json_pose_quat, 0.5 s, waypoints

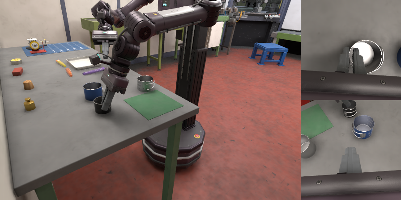R 590 99 131, 37 67 -64, 87 -48 0, 0. L 715 340 32, 42 -5 -90, -12 -99 0, 7. Camera 925 869 364, -53 -69 -48, -80 60 3
{"right": {"position": [0.590, 0.099, 0.131], "rotation": [0.215, -0.780, -0.460, -0.365], "gripper": 0.000}, "left": {"position": [0.715, 0.340, 0.032], "rotation": [0.011, 0.974, -0.059, 0.218], "gripper": 0.007}}

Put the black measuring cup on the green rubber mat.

{"right": {"position": [0.591, 0.102, 0.127]}, "left": {"position": [0.712, 0.337, 0.052], "gripper": 0.000}}
